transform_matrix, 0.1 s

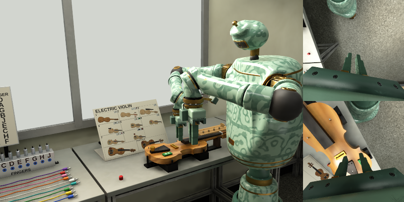R 359 -167 150, 0 0 -100, -3 100 0, 35. L 419 300 314, -1 0 -100, -7 100 0, 13. Base. Camera 686 1222 684, -13 -96 -23, -99 14 -3
right matrix: -1.000 -0.025 -0.003 0.359 -0.025 1.000 0.000 -0.167 0.003 0.000 -1.000 0.150; gripper: 0.035
left matrix: -0.997 -0.071 -0.006 0.419 -0.071 0.997 -0.001 0.300 0.006 0.000 -1.000 0.314; gripper: 0.013
base: 0.000 0.000 0.000

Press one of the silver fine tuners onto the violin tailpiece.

right matrix: -1.000 -0.025 -0.004 0.359 -0.025 1.000 0.000 -0.168 0.004 0.000 -1.000 0.150
left matrix: -0.998 -0.070 -0.006 0.420 -0.070 0.998 -0.001 0.300 0.006 -0.001 -1.000 0.314
base: -0.008 0.036 -0.116
